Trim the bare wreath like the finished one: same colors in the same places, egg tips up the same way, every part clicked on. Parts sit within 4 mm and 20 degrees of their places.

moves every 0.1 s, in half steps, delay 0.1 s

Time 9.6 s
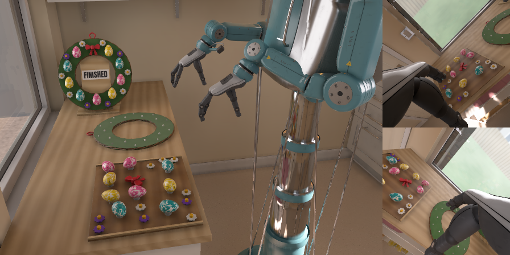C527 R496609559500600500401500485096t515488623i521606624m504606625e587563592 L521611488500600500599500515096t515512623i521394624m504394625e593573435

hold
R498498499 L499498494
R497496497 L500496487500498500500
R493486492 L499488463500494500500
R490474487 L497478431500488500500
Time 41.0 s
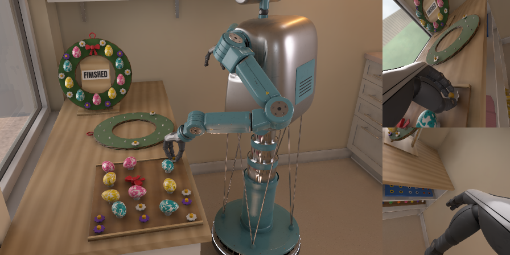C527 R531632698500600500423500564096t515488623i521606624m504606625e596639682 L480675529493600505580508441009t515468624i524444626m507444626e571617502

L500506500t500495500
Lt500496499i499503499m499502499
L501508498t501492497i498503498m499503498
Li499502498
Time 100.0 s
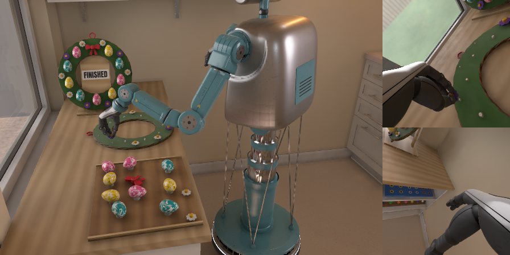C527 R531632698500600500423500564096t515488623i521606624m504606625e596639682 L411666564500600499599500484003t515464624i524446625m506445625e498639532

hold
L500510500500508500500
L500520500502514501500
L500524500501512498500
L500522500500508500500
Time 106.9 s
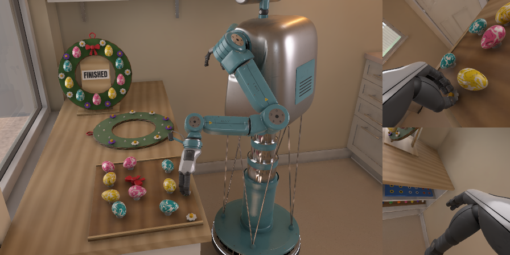C527 R531632698500600500423500564096t515488623i521606624m504606625e596639682 L493675477499600491512509599013t515466624i524440626m507436625e570628512

L500472500e500490487
L493448505502502501500e498484477
L485432516503508500500
L460436542504520498500
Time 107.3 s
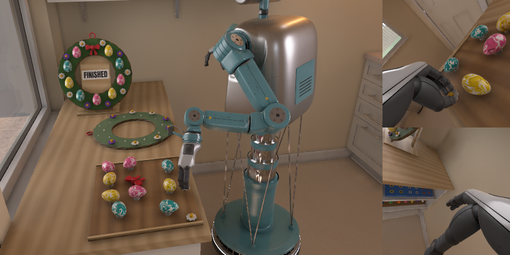C527 R531632698500600500423500564096t515488623i521606624m504606625e596639682 L491666478499600492514508599011t515464624i524438626m507439624e569625508

L436448566504532498500
L414470590507542498500e430512469
L401490603507548498500e413514471
L396500609505550497500e401518476
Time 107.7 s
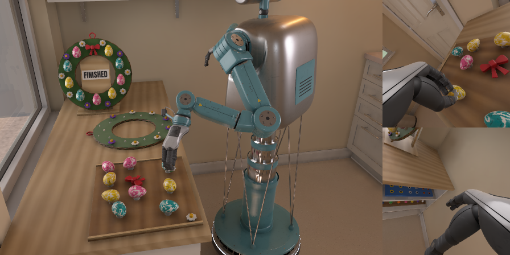C527 R531632698500600500423500564096t515488623i521606624m504606625e596639682 L472659498499600497545503589011t515464624i524438626m507439624e556627502

L396500612505552497500e392516484
L396500612504552498500e388512492
L395500610504552498500e385506499
L395500610503552500500e383502508
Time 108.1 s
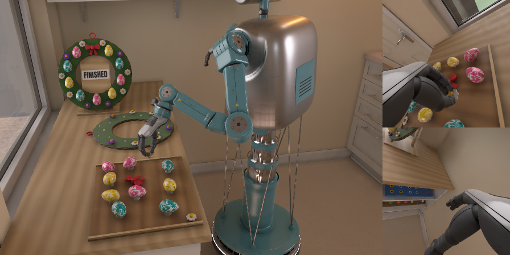C527 R531632698500600500423500564096t515488623i521606624m504606625e596639682 L453659518500600499571500570011t515464624i524438626m507439624e532630500

L396500612503552500500e385496515
L396500612503552500500e389492523
L395500613502552501500e391486533
L395500613503552503500e395484541
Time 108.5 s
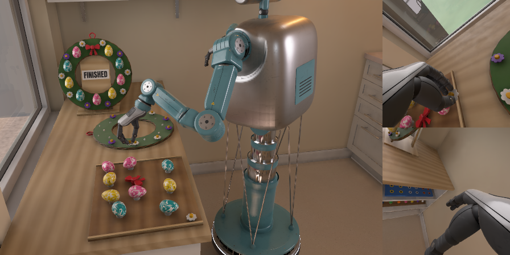C527 R531632698500600500423500564096t515488623i521606624m504606625e596639682 L432659541501600499592500539011t515464624i524438626m507439624e508628504

L395500613503552503500
L395500613503552500500
L395500613503552500500
L398500610503550503500
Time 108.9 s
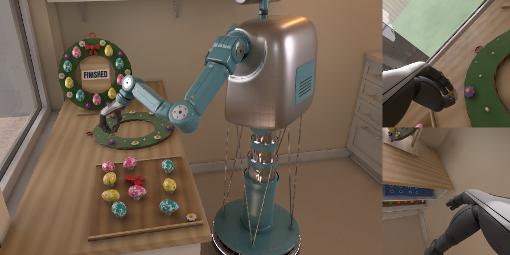C527 R531632698500600500423500564096t515488623i521606624m504606625e596639682 L410659564501600499600499504011t515464624i524438626m507439624e487624517

L404502602503548503500
L423516585503538503500
L447530562503528503500
L473538537
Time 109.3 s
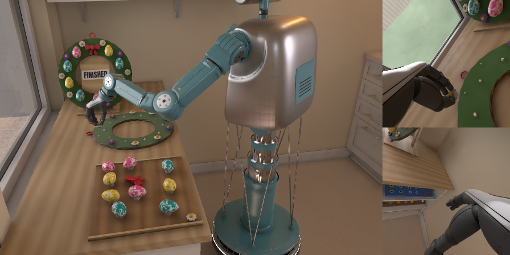C527 R531632698500600500423500564096t515488623i521606624m504606625e596639682 L394662580500600499597499476011t515464624i524438626m507439624e476621533

L489534517502506501500
L499524504
hold
hold
